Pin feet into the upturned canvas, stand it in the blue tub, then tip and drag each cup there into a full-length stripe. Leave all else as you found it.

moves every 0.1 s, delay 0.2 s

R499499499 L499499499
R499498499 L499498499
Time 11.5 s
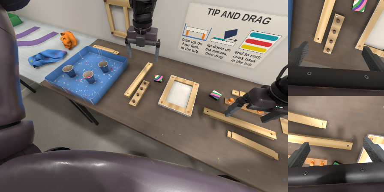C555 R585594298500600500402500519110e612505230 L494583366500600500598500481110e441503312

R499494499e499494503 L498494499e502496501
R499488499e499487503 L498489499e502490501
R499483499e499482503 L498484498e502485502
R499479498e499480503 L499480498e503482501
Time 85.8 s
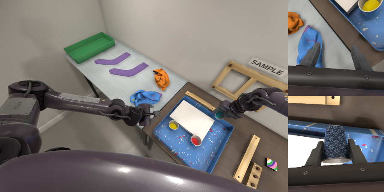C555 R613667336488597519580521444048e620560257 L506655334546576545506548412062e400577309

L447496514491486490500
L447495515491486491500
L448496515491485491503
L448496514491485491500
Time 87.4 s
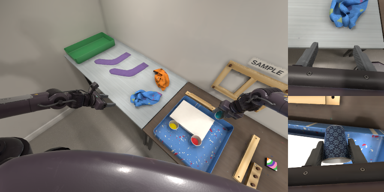C555 R613667336488597519580521444048e620560258 L444650352549575545567500426071e369554274

hold
R500499498 L501500499
hold
hold
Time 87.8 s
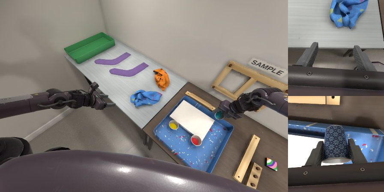C555 R613667336488597519580521444048e620560258 L445650352549575545567500426071e369554274

hold
R491505498503478496500 L500499499
R481510497508457492500
R479510499518455494500
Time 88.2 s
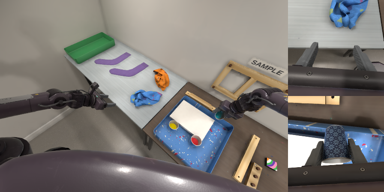C555 R613667336488597519583520448048e621560257 L445650352549575545567500426071e369554274

R481509500528460500500
R481508501532463500500
R479505505533467498500
R473504515526474496500
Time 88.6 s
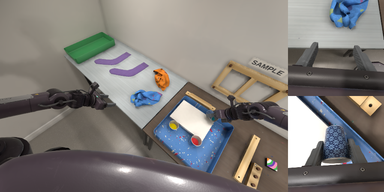C555 R604672335477590538597518515048e623561251 L445650352549575545567500426071e370554273

R467503525518482495500
R466500528513490498500e491512522
R469497525510497503500
R475495522509500506500 L500499498
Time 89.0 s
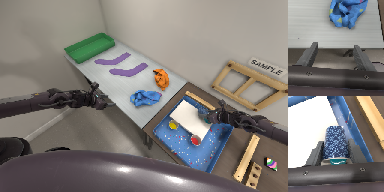C555 R591674344465575557586501552048e622566251 L445650352549575545567500426071e369554274

R478495518510500506500
R479495517510500506500
R480496516510500506500
R481496516510500506500
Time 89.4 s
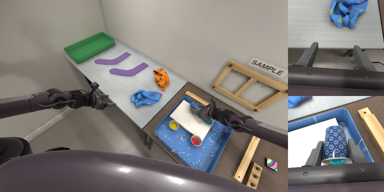C555 R581672354459563566585500553048e619571256 L445650352549575545567500426071e369554274

R481496516509501506500
R482496515508501505500
R483497514508500505500
R484497513507500504500
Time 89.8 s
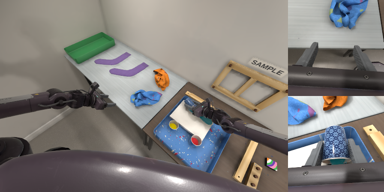C555 R572671361454549574585500552048e614578259 L445650352549575545567500426071e369554274

R485497512505500503500
R487496512504500502500
R488495510504500502500
R491495507
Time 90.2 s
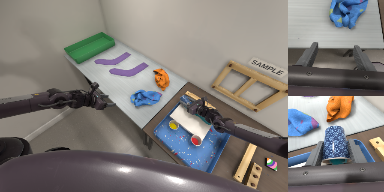C555 R565670367452540578585500553048e609585262 L445650352549575545567500426071e369554274

R494494505
R496495503
R498497501498500500500
R499499501492501497500
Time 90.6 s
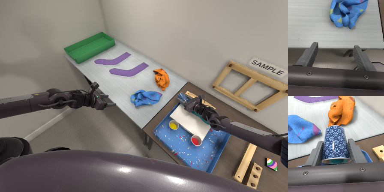C555 R562668371451537579585500552048e607586264 L445650352549575545567500426071e369554274

R500500502483502494500
R503503501469507494500
R508504500459514495500
R513498498455523496500
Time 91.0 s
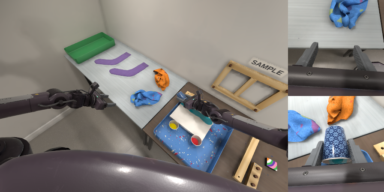C555 R561669372456554572587505549048e609581267 L445650352549575545567500426071e369554274

R518492497455531497500e470475545
R522491494461539499500
R524494491468546501500
R520498484481540505500
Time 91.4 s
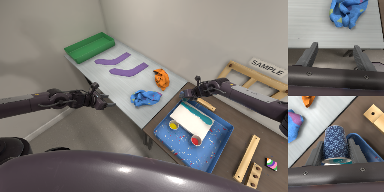C555 R567668372479591536598521504048e603570281 L445650352549575545567500426071e369554274

R515499478494530507500
R517502468500531511500
R520501460502537515500
R522501457501541518500
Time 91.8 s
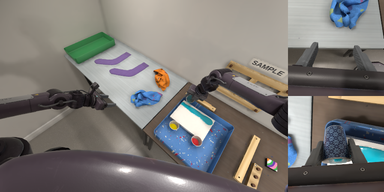C555 R576667364487596523582524447048e601569283 L445650351549575545567500426071e370554273

R521501458500542520500
R520501459499541521500
R521501458499539522500
R521501458498539523500e516488452
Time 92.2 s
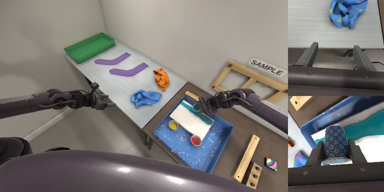C555 R584668347479591535527540412048e616573260 L445650352549575545567500426071e369554274

R521500457497538524500
R521500457496537526500
R521501458495536527500
R520503460495534526500
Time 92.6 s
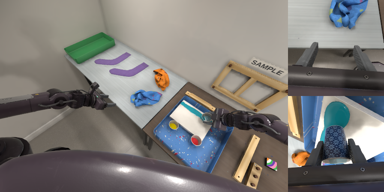C555 R594668328472584546460534415048e624568237 L445650352549575545567500426071e369554274

R518506464495530525500
R512517475496520518500
R506528487498510509500
R501529496
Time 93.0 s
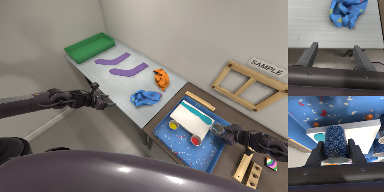C555 R602670312466576556418504443048e625560224 L445650352549575545567500426071e369554275

R500524498500501500500
R500515499
R499508498
hold
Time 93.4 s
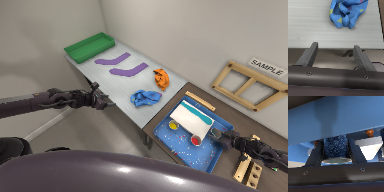C555 R603682310465574557415500448048e624567226 L445650352549575545567500426071e369554274

hold
hold
hold
R500500500
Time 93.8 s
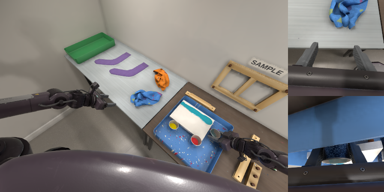C555 R603683310465575557415500448048e624568227 L445650352549575545567500426071e369554275

hold
hold
hold
R500499499500500500523
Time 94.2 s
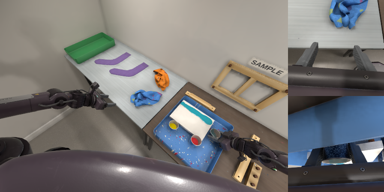C555 R603683310465574557415500448048e624568227 L445650352549575545567500426071e369554274

hold
hold
hold
hold
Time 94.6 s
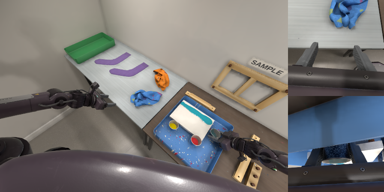C555 R603683310465575557415500448048e624568227 L445650352549575545567500426071e369554274

hold
R500497498
R501491497
R502482495
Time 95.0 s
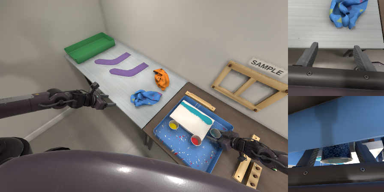C555 R603683310465575557415500448071e624568227 L445650352549575545567500426071e369554274

R504472492
R503465491
R498461492
R487466497
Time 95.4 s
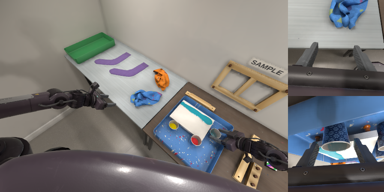C555 R605674308465575557415500448071e625562223 L445650352549575545567500426071e369554274

R470479502
R456491506
R451495508
R449497509500501500500
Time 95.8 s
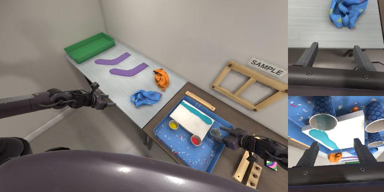C555 R596662308465575557415500448071e626552219 L445650352549575545567500426071e369554275

R449498508500503500500
R452499508500509500500
R457500509500519500500e497527516
R460501509501527500500
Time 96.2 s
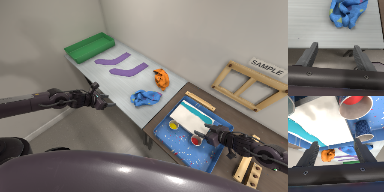C555 R574661312468575558413500451071e626558222 L445650352549575545567500426071e369554274

R462501509501531500500
R464503507500531500500
R468502506500529500500
R471503504500527500500e466553535
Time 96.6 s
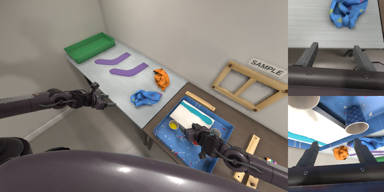C555 R556662317493574567401500490071e623573229 L445650352549575545567500426071e369554275

R475503502500522499500e464542545
R480502502500517499500e466528548
R490501501500510499500
R498500500500504499500
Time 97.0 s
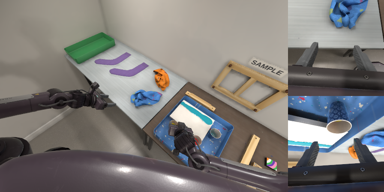C555 R544663318517575564403499526071e609595244 L445650352549575545567500426071e370554274

hold
hold
hold
hold
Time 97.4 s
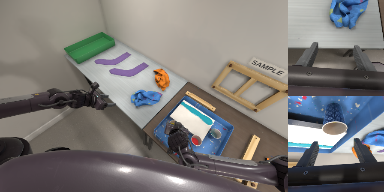C555 R542663319521575563405500532071e604599253 L445650352549575545567500426071e370554274

R500499500
hold
hold
hold
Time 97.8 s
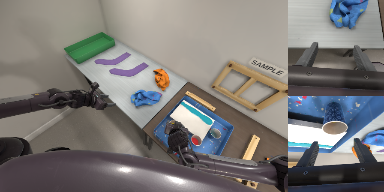C555 R542663319522575563405500532071e604599253 L445650352549575545567500426071e370554274

R502506499
R502513501
R502521502
R502526503
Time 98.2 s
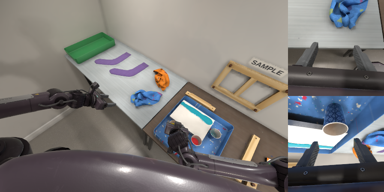C555 R543665319522575563405500532071e604599252 L445650352549575545567500426071e370554274

R503526503
R503522503
R503518504
R502516504
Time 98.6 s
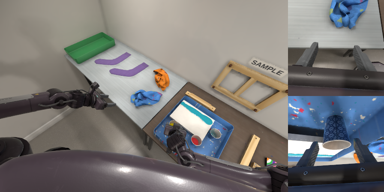C555 R544676321522575563405501532071e601603247 L445650352549575545567500426071e370554274

R501512503
R501509502500500501496
hold
hold
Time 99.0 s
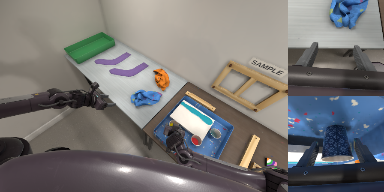C555 R544683323522575563405500532071e599606245 L445650352549575545567500426071e370554274

R501500498
hold
R501499499500500500496
hold
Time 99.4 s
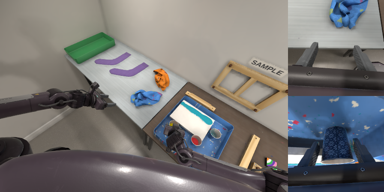C555 R544683324521575563405500532067e598606245 L445650352549575545567500426071e370554274

R501500499500500500496
hold
R500499498500500500496
hold
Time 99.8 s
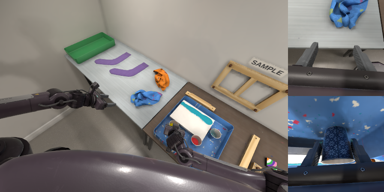C555 R545684324521575563405500532059e599606245 L445650352549575545567500426071e370554274

R500499499501500500496
hold
R501500499500500500496
hold
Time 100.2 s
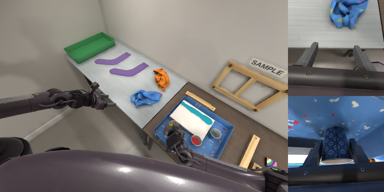C555 R544683324521575563405500532054e598606245 L445650352549575545567500426071e370554274

R501500499500500500496
R501500499500500500505
hold
R501498499500500500505
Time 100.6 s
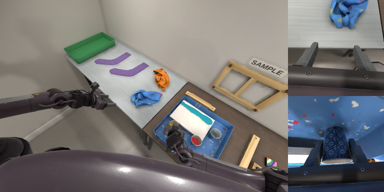C555 R544683324521575563405500532051e598606245 L445650352549575545567500426071e370554274

R501492499e503496504
R501484499500499500505
R503474499499497498500
R507469499498492496500
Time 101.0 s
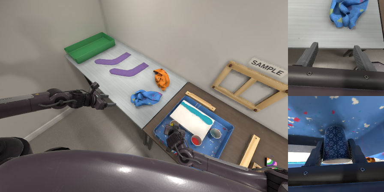C555 R545681324521575563405500532049e599605245 L445650352549575545567500426071e370554274

R515475500494482492500
R523484501491472487505
R529491500490465485500e526471480
R531495499489462484500e524469489
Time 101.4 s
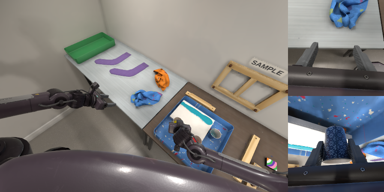C555 R549670324516577562401511512048e607599242 L445650352549575545567500426071e370554274

R532497498489461483500
R532499498490461483500
R531500499492460484500
R531500499493460485500
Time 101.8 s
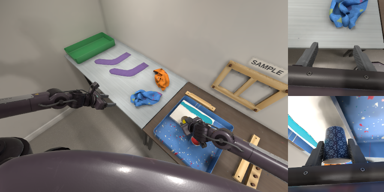C555 R562668324503584554417532454048e617586236 L445650352549575545567500426071e369554274

R532501499493460485500
R532501499494459485500
R531500499495459486500
R532500499496459486500
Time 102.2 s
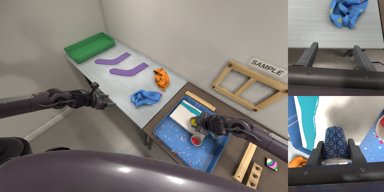C555 R576669324493590543468539414048e621576236 L445650352549575545567500426071e369554274

R531500499496459487500
R531500499496459487500
R531500499497458488500
R530500499497460489500
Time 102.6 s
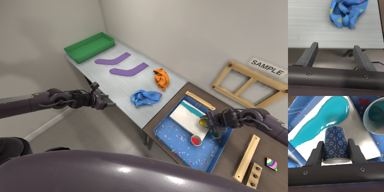C555 R590669324488595530532533411048e623572239 L445650352549575545567500426071e369554274

R523500499498469492500e499496513
R515500499499479495500
R508500499500489497500
hold
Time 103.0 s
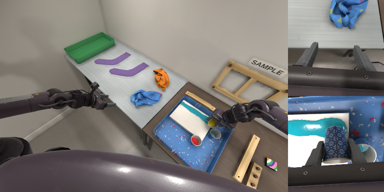C555 R601669324488597520576522439048e622570243 L445650352549575545567500426071e369554274

hold
hold
hold
hold
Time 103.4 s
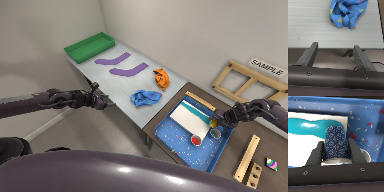C555 R602669324489597520581521444048e622570244 L445650352549575545567500426071e369554274

hold
hold
hold
hold
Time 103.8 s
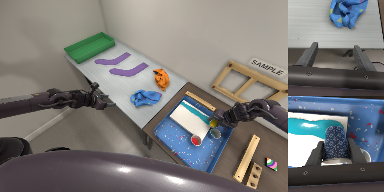C555 R602669324489597520580521444048e622570244 L445650352549575545567500426071e369554274

R493501501502478496500
R486503503507457492500
R482505503518455494500
R482505502528460500500
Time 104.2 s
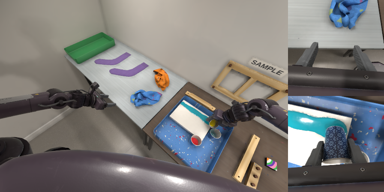C555 R600670325488597519592518464048e622570245 L445650352549575545567500426071e369554274

R481505501532463501500
R479504505532466498500
R472504515526474496500
R466503525518482495500
